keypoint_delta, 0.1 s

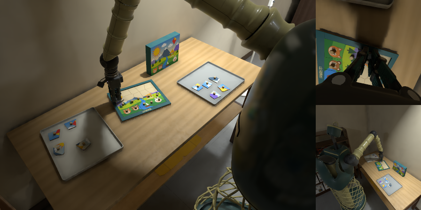R -224 811 901, 0 100 0, -47 0 88, 10. Base. Camera 859, 0 69 72, 100 0 0

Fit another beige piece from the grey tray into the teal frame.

R501506500494500509504500491 B500500500
